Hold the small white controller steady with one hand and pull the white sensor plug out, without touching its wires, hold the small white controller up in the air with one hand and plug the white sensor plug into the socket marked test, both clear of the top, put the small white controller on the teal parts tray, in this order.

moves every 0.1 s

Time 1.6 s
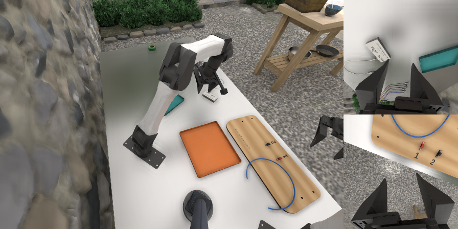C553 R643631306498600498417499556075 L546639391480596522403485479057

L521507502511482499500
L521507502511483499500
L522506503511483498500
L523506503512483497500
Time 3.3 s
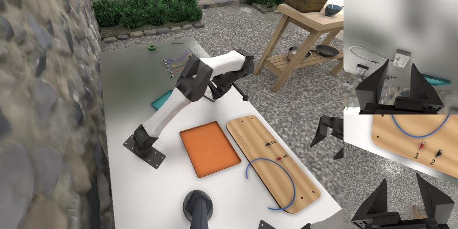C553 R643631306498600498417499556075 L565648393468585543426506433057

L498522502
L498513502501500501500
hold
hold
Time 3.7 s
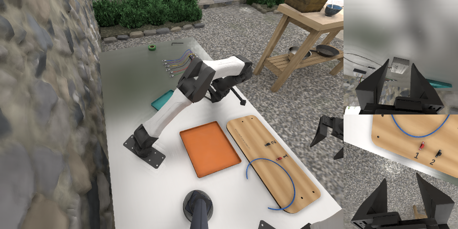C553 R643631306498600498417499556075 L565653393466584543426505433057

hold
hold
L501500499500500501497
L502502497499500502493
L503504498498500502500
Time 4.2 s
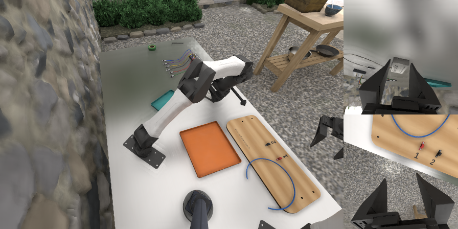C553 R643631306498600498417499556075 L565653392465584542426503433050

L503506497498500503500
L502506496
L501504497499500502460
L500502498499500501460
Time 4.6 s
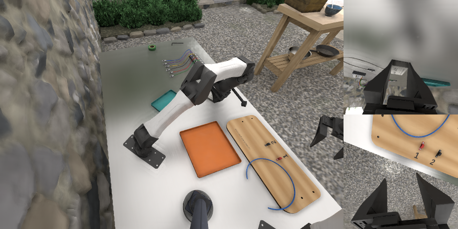C553 R643631306498600498417499556075 L566655391463584541426500433039

L500502499500500500490
L500502499500500500490
L499501499499500500490
L500497498500500499500
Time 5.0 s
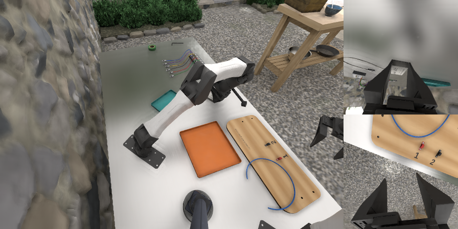C553 R643631306498600498417499556075 L566654392464584541426501433039

R499500500500500500485 L501492497500501498500
R494500504502498500500 L497484497498502497500
R488499508503496500462 L495475495497504495500
R476497515507492499500 L489470494494507494500
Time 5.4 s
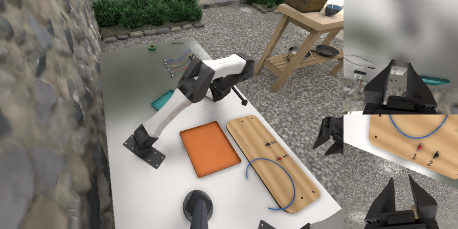C553 R639631308498600501415498553033 L564649390468586539423501436039

R467496522510489498485 L484470493491510494500
R461495526512487499500 L480475492489513495500
R459495528513486499500 L479479491489514494500
R457495528514485499500 L479482490489515494500
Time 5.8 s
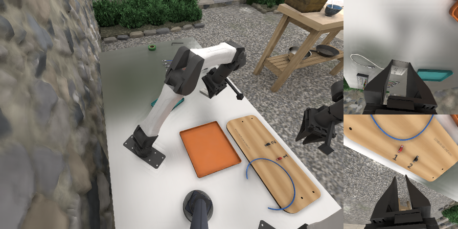C553 R624630318498599516407492535023 L556640387481594530413498450039

R457496528513485499500 L480483490490515493500
R456496529513485500500 L480484490492516492500
R456495530513485500500 L480484490493517491500
R456494529513484501500 L480486490495517491500
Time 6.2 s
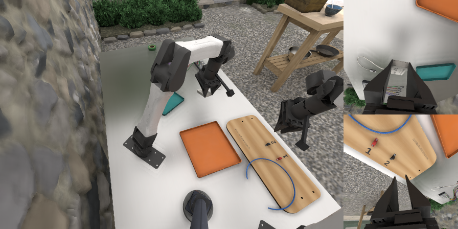C553 R607629330493594532402488514023 L548635382496598521404502471039

R457494528513484501500 L481488491496517490500
R456494528514484501500 L480490490497517490500
R456494527514484501500 L481492491498517490500
R456494527513484501500 L481493491500517490500
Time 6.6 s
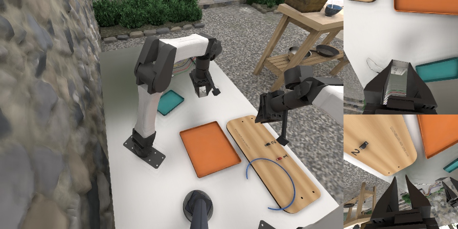C553 R590627341484587546401486491023 L540632379512598516401513493039

R457493526513484501500 L482495491501517490500
R456495528512484502500 L482496491502518489500
R456497528512484502500 L483497492503517489500
R457498527512484502500 L483498492505517490500
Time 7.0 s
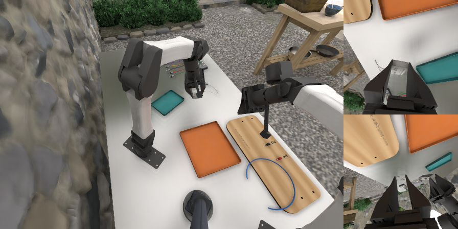C553 R573625352471578555406488468023 L533631375529595513405526516039

R457498526512484502500 L483500492506516490500
R457496527512484503500 L483502492507516489500
R457496527512483503500 L483503493507516490500
R457496526512483503500 L484503493508516490500
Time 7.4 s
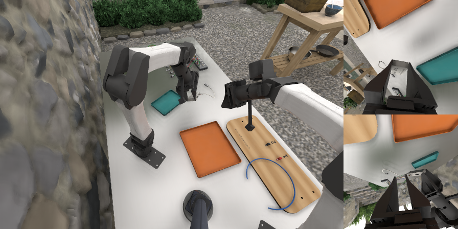C553 R557624362456568559416492447023 L526632372543589513415535539039

R456497527512484503500 L484504493510516490500
R458497525511485503500 L485505493510514491500
R461497523510486503500 L486506494509513492500
R471498517508489503500 L490505496508510493500
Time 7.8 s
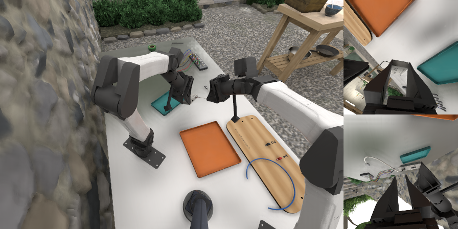C553 R541622371442557559428498431023 L519635369555582514428538558039

R480499512505492502500 L494503497506507495500
R489500507 L498501499
hold
R497502500500499500500 L501499501501501498500
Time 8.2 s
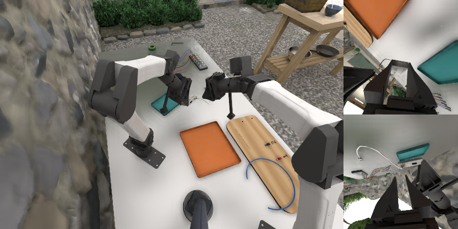C553 R538621373439554558431499428023 L518636369557581514432538562039

hold
L501498500
hold
hold
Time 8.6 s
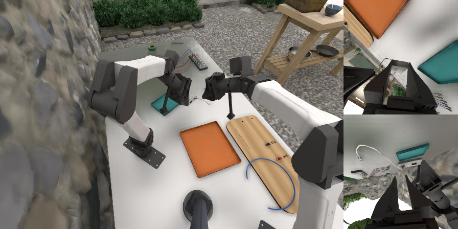C553 R538621373439554558431499428023 L518636368558580514432538563039

hold
hold
hold
hold
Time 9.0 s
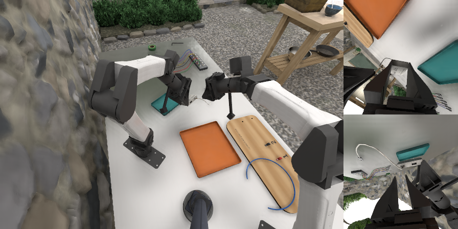C553 R538621373439554558431499428023 L518636369558580514432538563039

hold
R489509504498496498500
R480515509497493497500
R480519511497494498500
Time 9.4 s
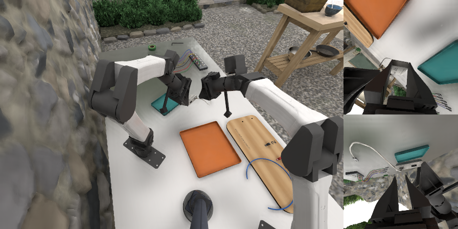C553 R533624376437556553435499424023 L518636368558580514432538563039

R487520507
R493514505
R495507504
R496502503
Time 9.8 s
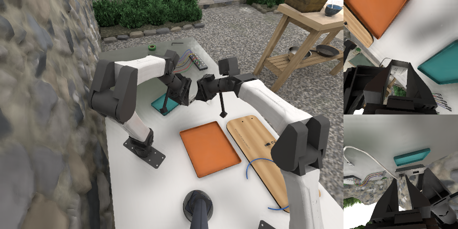C553 R531628378436557552436499423023 L518636369558580514432538563039

R497502501
R498503500
R498504500
hold
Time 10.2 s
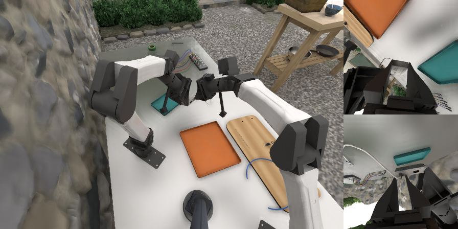C553 R530628378436557552436499423023 L518636369558580514432538563039

hold
hold
R496506499
R494509498
R494507500
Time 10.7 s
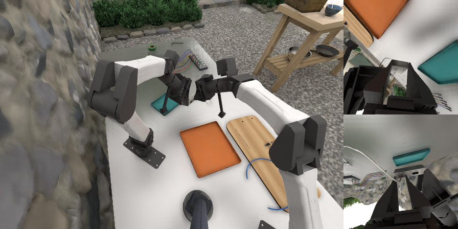C553 R529629378436557552436499423023 L518636369558580514432538563039

R496506501
R497504502500499500500 L503498499500501498500
R495504503 L505496497500502497500
R493506503 L507494496499503495500
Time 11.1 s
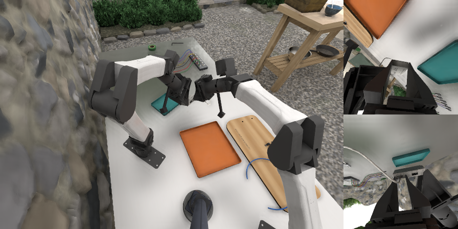C553 R528629378436557551437498423023 L518636368558580514432538563039

R493507503501499501500 L508493494499504494500
R493507502 L509493494
hold
L510492493
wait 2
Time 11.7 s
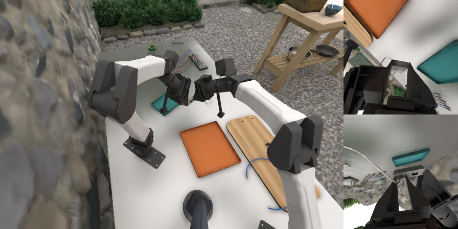C553 R528629379436557551437498423023 L518636368558580514432538563039

R494507502501499500477
hold
L510492493
hold
R496505500500500500500 L506495497500503496500
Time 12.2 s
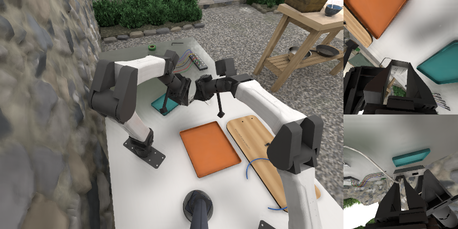C553 R528629379436557551436498423013 L518636369558581514432538563039

R502503499499501499500 L499499503501499500500
R508501497498501499500 L491503509503496504500
R511500495497502498500 L483508515505493508500
R516499494496503498500 L477510519506490511500
R519497493495504497500 L473511523507488514500
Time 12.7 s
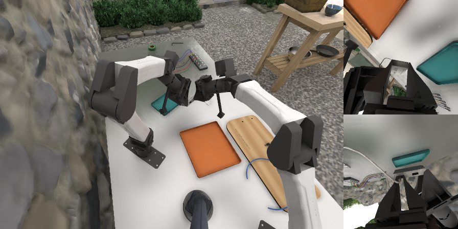C553 R529630379436557551436498423013 L517637369556581515430537562039

R522496493495505497500 L469512526508486516500
R523495492 L467512528508485517500
R524495492494505497500 L466512528509485517500
R519496493495504497500 L480507518506491510500
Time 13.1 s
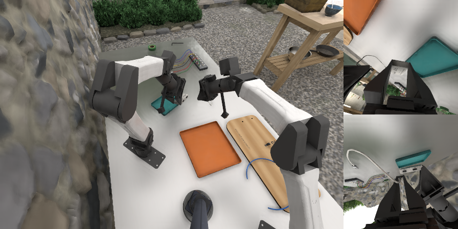C553 R535629378439561551433496426013 L508640375541587526419522554039

R510495494 L490504511504496506500
R502494496499501499500
hold
L499499503501499500500
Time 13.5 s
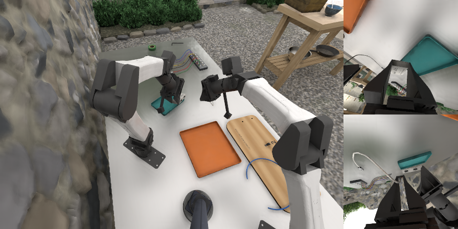C553 R536630376440563550432495426013 L507641376538588528417519553039

R501494500
hold
hold
hold
